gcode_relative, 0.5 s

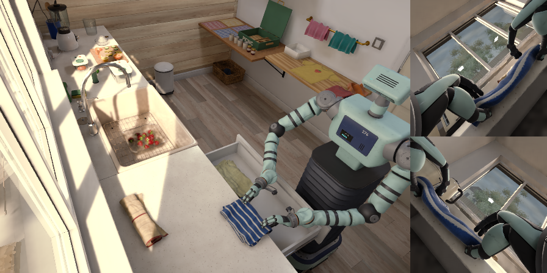R 629 -78 926, 77 20 -60, 58 16 80, 32, tips 13 16 105, 18 61 105, 4 61 105. L 631 70 925, 77 -22 -60, -58 16 -80, 30, tips 13 -17 105, 18 -60 106, 4 -60 105. Base. Camera 1249 468 2063, -40 -63 -67, -87 49 6

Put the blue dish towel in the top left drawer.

T1 G91 G1 X-1.1 Y-0.2 Z2.2 A0.0 B0.0 C0.0 S6.6
T1 M100 (thumb) 1.1 17.6 -4.4
T1 M100 (index) 0.0 -10.8 -2.5
T1 M100 (middle) 0.1 -6.9 -1.6
T2 G91 G1 X-1.4 Y0.7 Z2.8 A0.0 B0.0 C0.0 S0.0
T2 M100 (thumb) 2.0 -21.6 -5.4
T2 M100 (index) -0.5 17.5 -4.4
T2 M100 (middle) 0.0 8.5 -2.3
